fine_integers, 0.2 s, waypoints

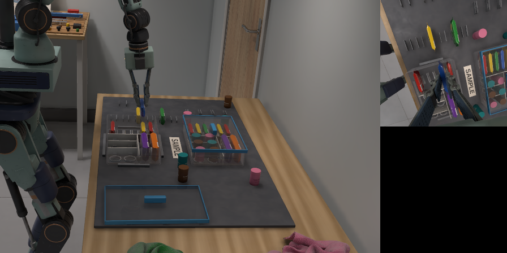R 391 -48 139, 10 -1 -99, 99 2 10, 13. Base. Camera 298 -1783 822, 14 90 -41, 99 -12 8
39082,-4798,13924,21410,21886,1027,1348,0,0,0

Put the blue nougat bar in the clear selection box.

36859,-6891,13176,21370,21818,1165,1064,-12,-15,1
